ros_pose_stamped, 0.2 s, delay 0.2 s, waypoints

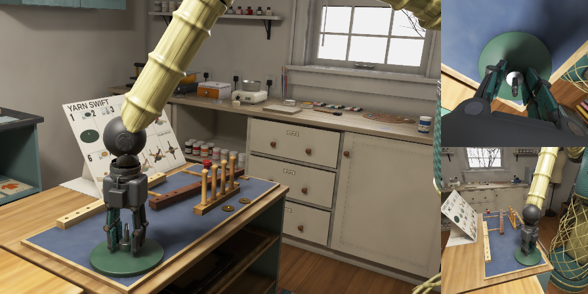R 784 103 58, 1 1 -100, -100 -5 -1, 41. Base. Camera 376 867 525, 25 -93 -28, -96 -27 4
pose: {position: {x: 0.7844, y: 0.1026, z: 0.0577}, orientation: {x: -0.723, y: 0.691, z: 0.001, w: 0.004}}
gripper: {position: 0.0411}
base: {forward: 0.0000, left: 0.0000, turn_left: 0.000}

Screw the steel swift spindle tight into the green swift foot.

pose: {position: {x: 0.7840, y: 0.1025, z: 0.0572}, orientation: {x: -0.837, y: 0.547, z: 0.001, w: 0.004}}
